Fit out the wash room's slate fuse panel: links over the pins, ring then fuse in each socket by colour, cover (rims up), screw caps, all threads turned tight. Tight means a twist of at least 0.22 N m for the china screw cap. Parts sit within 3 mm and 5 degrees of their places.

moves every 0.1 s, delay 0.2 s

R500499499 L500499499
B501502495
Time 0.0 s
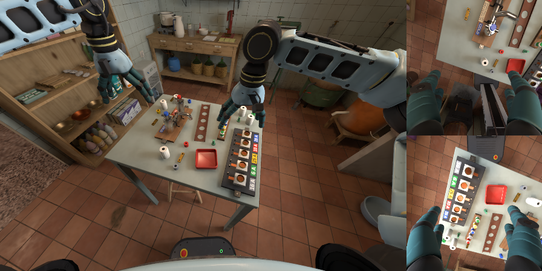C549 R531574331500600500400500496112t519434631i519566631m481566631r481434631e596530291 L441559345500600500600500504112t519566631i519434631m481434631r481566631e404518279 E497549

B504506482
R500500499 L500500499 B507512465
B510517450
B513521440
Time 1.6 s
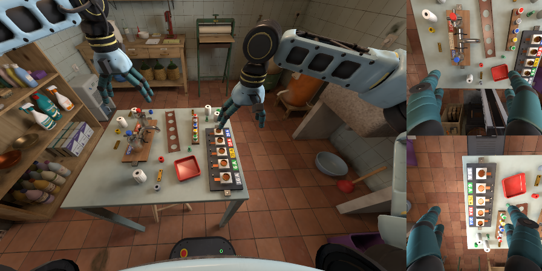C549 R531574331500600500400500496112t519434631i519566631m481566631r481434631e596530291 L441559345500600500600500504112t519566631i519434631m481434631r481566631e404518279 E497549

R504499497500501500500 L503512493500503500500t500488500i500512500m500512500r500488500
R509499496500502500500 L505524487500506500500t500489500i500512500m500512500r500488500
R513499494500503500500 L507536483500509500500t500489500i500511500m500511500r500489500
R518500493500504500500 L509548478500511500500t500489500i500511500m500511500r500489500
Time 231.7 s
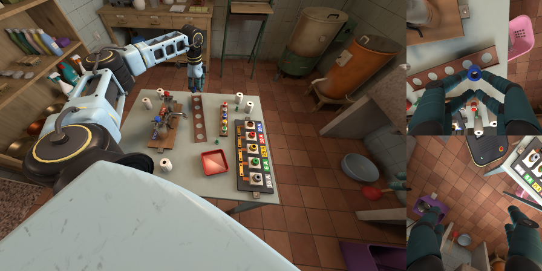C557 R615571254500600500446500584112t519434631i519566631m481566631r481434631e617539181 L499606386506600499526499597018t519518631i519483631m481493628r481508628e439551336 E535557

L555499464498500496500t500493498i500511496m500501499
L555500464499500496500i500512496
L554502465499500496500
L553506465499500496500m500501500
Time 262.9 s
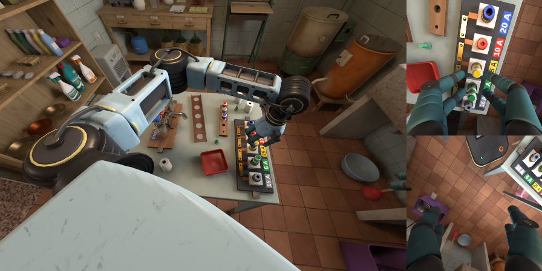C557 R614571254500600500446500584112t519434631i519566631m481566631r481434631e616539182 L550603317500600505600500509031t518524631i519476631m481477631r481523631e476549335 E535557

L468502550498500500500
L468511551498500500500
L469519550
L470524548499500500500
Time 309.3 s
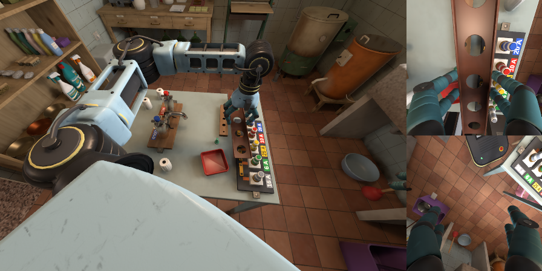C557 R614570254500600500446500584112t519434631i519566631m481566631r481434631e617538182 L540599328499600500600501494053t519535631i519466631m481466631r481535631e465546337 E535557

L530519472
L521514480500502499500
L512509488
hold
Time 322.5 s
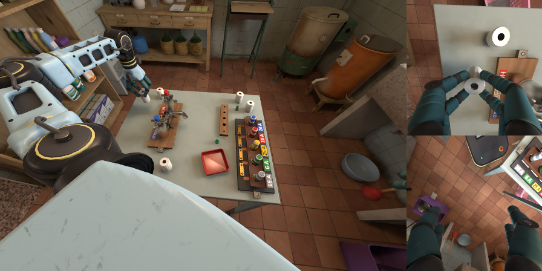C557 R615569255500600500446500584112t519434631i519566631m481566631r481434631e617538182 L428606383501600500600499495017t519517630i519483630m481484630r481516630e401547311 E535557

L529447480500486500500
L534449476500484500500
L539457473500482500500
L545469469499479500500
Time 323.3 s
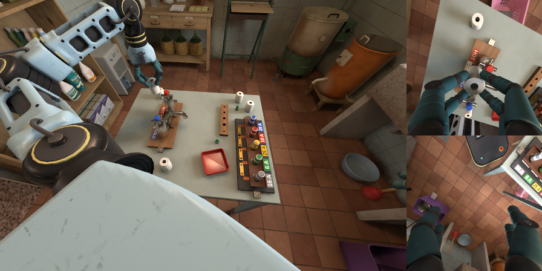C557 R615569255500600500446500584112t519434631i519566631m481566631r481434631e617538182 L457580364500600501591500541017t519517630i519483630m481484630r481516630e402545313 E535557

L559499459499472499500
Re500501500 L559500459499472499500e525499524
L559501460499472499500
L559502460500472499500
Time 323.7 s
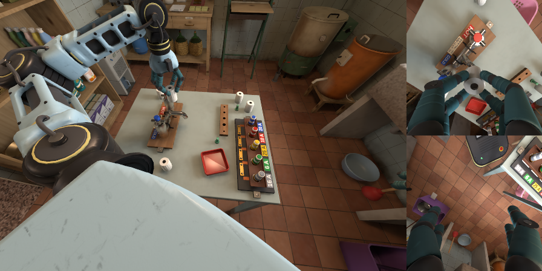C557 R615569255500600500446500584112t519434631i519566631m481566631r481434631e617538182 L475580352500600501575500566017t519517630i519483630m481484630r481516630e409546320 E535557

L560504460500472500500
L559506459499472500500
L559508459499472499500
L558510459499472499500e555500522
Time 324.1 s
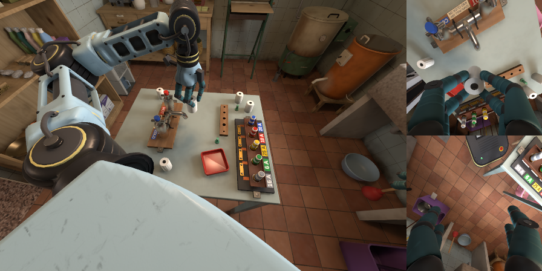C557 R615570255500600500446500584112t519434631i519566631m481566631r481434631e617539182 L496582339499600501549500587017t519517630i519483630m481484630r481516630e423546330 E535557

L558510460500472499500e558500519
L559510460500472499500e563498514
L559510460500472499500
L559510459499472499500
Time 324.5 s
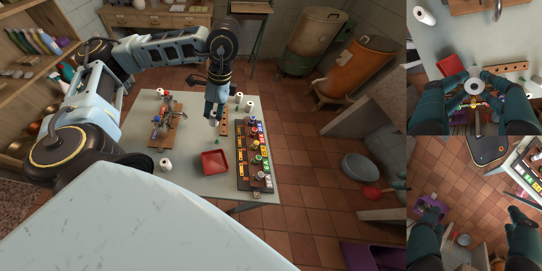C557 R615570254500600500446500584112t519434631i519566631m481566631r481434631e617539182 L516585325499600501517499599017t519517630i519483630m481484630r481516630e443546337 E535557

L558510459499472499500
L557512460500473499500
L554513462500474499500
L547515467500477498500t499492498i501514495m501513495r501488496
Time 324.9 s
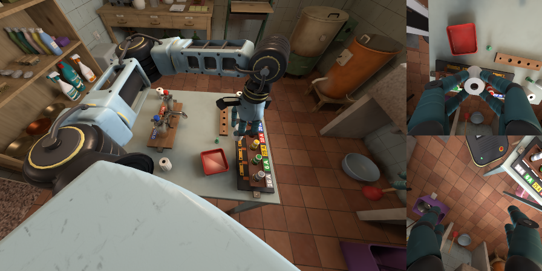C557 R614569254500600500446500584112t519434631i519566631m481566631r481434631e617539182 L539589310499600500479499598017t519517630i519483630m481484630r481516630e466545337 E535557

L537517473500481498500
L524516482500487499500
L513514489500493499500
L506508495
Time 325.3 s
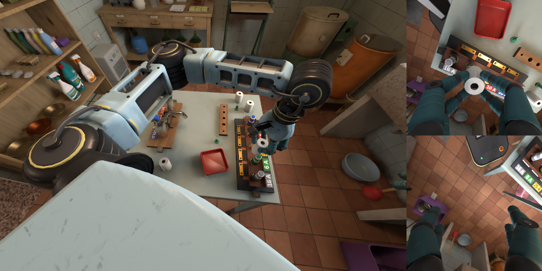C557 R614569254500600500446500584112t519434631i519566631m481566631r481434631e616539182 L551594302499600500460499592017t519517630i519484630m481484630r481517630e481547333 E535557

L501504498
hold
hold
hold
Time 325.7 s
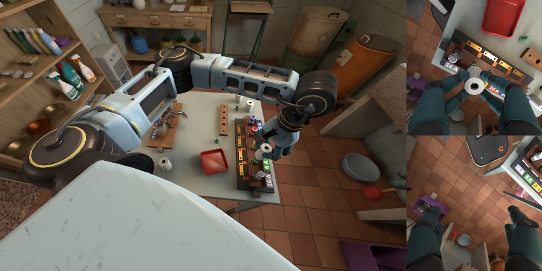C557 R614569254500600500446500584112t519434631i519566631m481566631r481434631e617539182 L552596301500600500458499591017t519517630i519484630m481484630r481517630e483548332 E535557

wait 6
L498499500
L497499500
hold
hold
hold
L499500500
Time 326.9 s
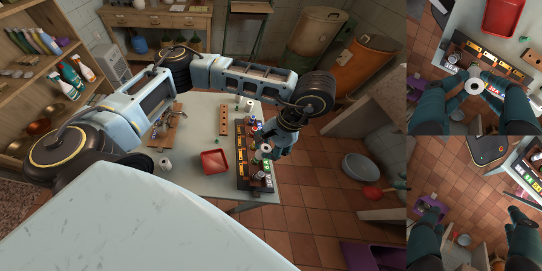C557 R614569254500600500446500584112t519434631i519566631m481566631r481434631e617539182 L552596301500600500458500591017t519517630i519484630m481484630r481517630e483548332 E535557

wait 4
L498502500
L498507500
L498515500
L499522500
L499526500
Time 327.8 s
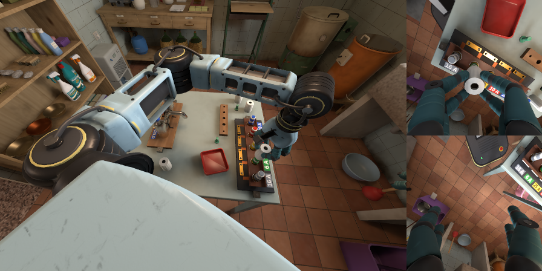C557 R614569254500600500446500584112t519434631i519566631m481566631r481434631e617539182 L552598301500600500458500591017t519517630i519484630m481484630r481517630e483549332 E535557

L499525500
L498520500
L498514500
L498509500
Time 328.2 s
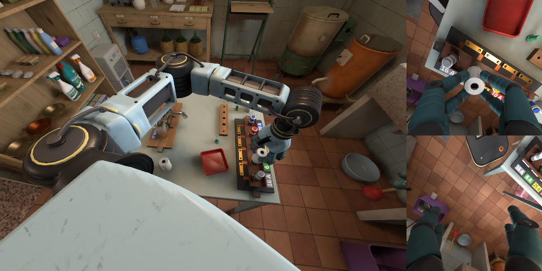C557 R614569254500600500446500584112t519434631i519566631m481566631r481434631e617539182 L552607301500600500458500591017t519517630i519484630m481484630r481517630e482553332 E535557

L499505499
hold
hold
L498500500
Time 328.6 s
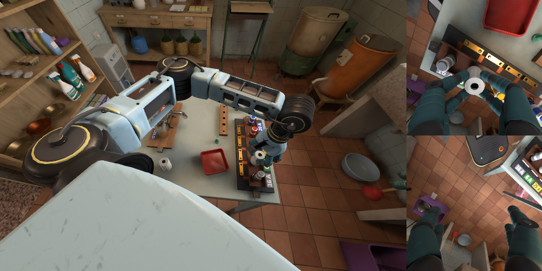C557 R614569254500600500446500584112t519434631i519566631m481566631r481434631e617539182 L552610301500600500458500591017t519517630i519484630m481484630r481516630e482554332 E535557

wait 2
L498500500499506500500
L498500500499514500500
L498500500500534499500
L499500500500553499500
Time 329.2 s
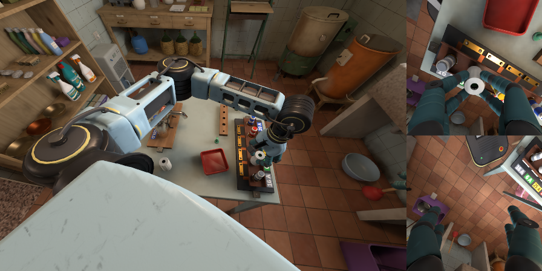C557 R614569255500600500446500584112t519434631i519566631m481566631r481434631e616539182 L552610301500600500464500593017t519517630i519484630m481484630r481516630e482554332 E535557

L499500500500566500500
L499500500500571500500
L499500500500572500500
L499500500500572500500
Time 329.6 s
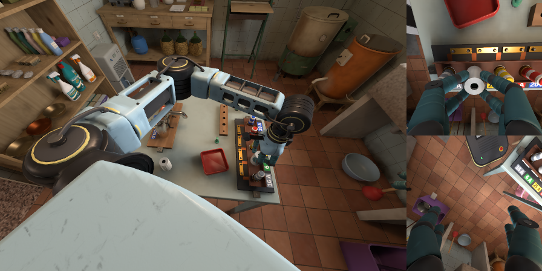C557 R614569255500600500446500584112t519434631i519566631m481566631r481434631e617539182 L552610301500600500534500594017t519517630i519484630m481484630r481516630e482553332 E535557

L499500500500572500500
L499500500500572500500
L499500499499573500500
L499500499499573500500
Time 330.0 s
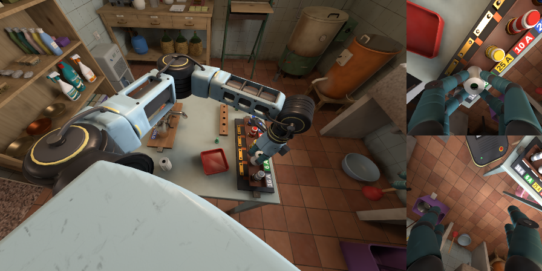C557 R615569255500600500446500584112t519434631i519566631m481566631r481434631e617539182 L552610301500600500594500534017t519517630i519484630m481484630r481516630e483552332 E535557

L499500499500572500500
L499500499500572499500
L499500499500572500500
L499500499500573500500
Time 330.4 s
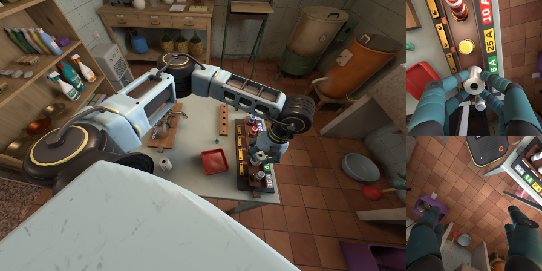C557 R615569254500600500446500584112t519434631i519566631m481566631r481434631e617539182 L552610301500600500586500449017t519517630i519484630m481484630r481516630e483551332 E535557

L499500499500572500500
L498500499499572500500
L498500499499572500500
L498500499499573500500
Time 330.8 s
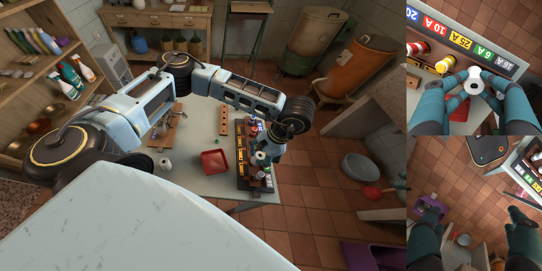C557 R615569254500600500446500584112t519434631i519566631m481566631r481434631e617539182 L552611301500600500516500401017t519517630i519484630m481484630r481516630e483551332 E535557

L498500499500573500500
L498500499500572500500
L498500500500572500500
L498500500500572500500
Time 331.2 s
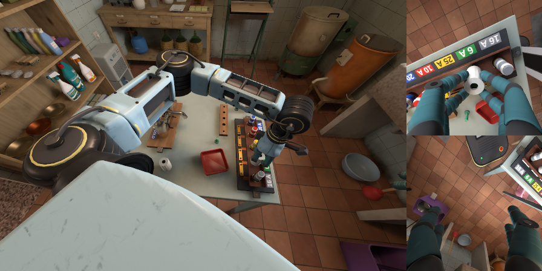C557 R614569254500600500446500584112t519434631i519566631m481566631r481434631e617539182 L552611301500600500434500425017t519517630i519484630m481484630r481516630e482550332 E535557

L498500500500572500500
L498500500500568500500
L498500500500548500500
L498500500500525500500
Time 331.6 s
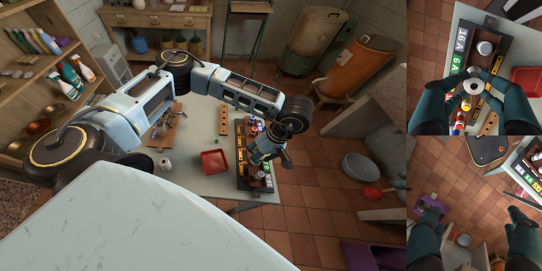C557 R614569254500600500446500584112t519434631i519566631m481566631r481434631e616539182 L552611301500600500400500502017t519517630i519484630m481484630r481516630e482550332 E535557

hold
hold
Lt500491496i501514494m501513495r501488496
L498500500500499500500t500493497i501511496m501510496r501491497
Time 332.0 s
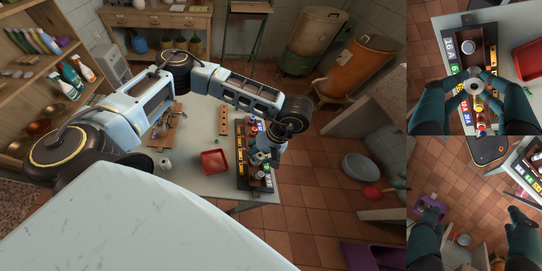C557 R614569254500600500446500584112t519434631i519566631m481566631r481434631e616539182 L552611301500600500403500524017t519517630i519484630m481484630r481516630e482550332 E535557

L498500500500495500500t500498499i500504499m500503499r500497499
L498500499500487500500t500502500i500499500m500499500r500501500
L498500499500468500500t500503500i500497500m500497500r500503500e503496499
L499500499500449500500t500504500i500496500m500496500r500504500
L499500500500436500500r500504500
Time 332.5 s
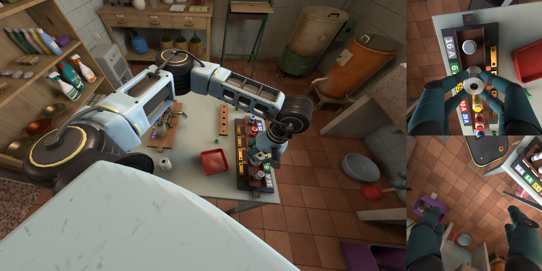C557 R614569255500600500446500584112t519434631i519566631m481566631r481434631e617539182 L552611301500600500401500514020t519518630i519482631m481481630r481517630e482549332 E535557

L499499500500432500500
L499499500500430500500t500502501i500498500r500502500
L499499500501430500500r500502500
L499500500501430500500m500499501
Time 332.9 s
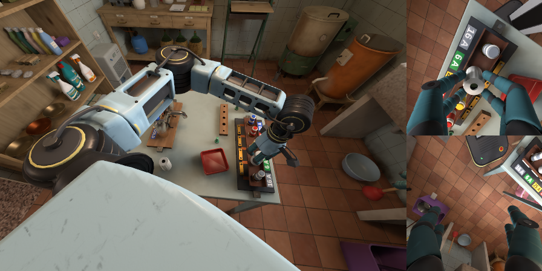C557 R614569254500600500446500584112t519434631i519566631m481566631r481434631e617538182 L552610301500600500424500434027t519522630i519478631m481478630r481521630e483548332 E535557

L499500500501430500500
L499500499500430499500i500499500
L498499499500430499500m500499500
L498499500500430500500
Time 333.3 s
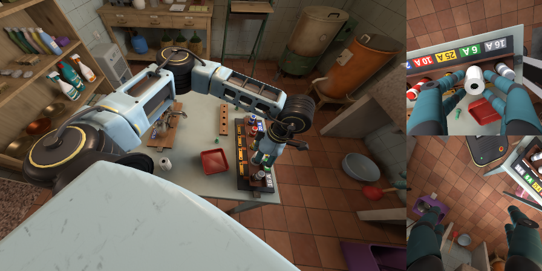C557 R614569254500600500446500584112t519434631i519566631m481566631r481434631e617538182 L552610301499600500489500401030t519523631i519477631m481477631r481523631e483549332 E535557

L498499500500430500500
L499500500500430500500
L499500500501431500500
L499500500501431500500
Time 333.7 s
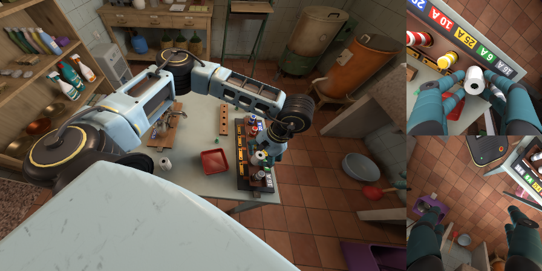C557 R614569254500600500446500584112t519434631i519566631m481566631r481434631e617538182 L552610301500600500568500427030t519523631i519477631m481476631r481523631e482550332 E535557

L498499500500430500500
L498499499500430500500
L498499499500430500500
L499500499500430500500
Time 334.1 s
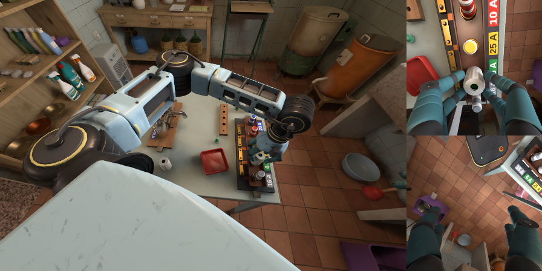C557 R614569254500600500446500584112t519434631i519566631m481566631r481434631e617538182 L552610301500600500600500503030t519523631i519476631m481476631r481523631e482551332 E535557

L499500500500430500500
L499500500500430500500
L499500500500430500500
L498500500500430500500
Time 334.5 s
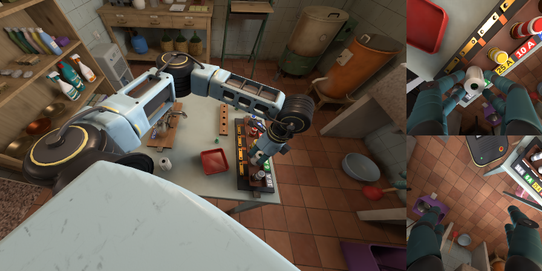C557 R614569254500600500446500584112t519434631i519566631m481566631r481434631e617538182 L552610301500600500564500577030t519523631i519476631m481476631r481523631e482552332 E535557

L498499500500434500500
L499499500500454500500
L499499500500476500500
hold
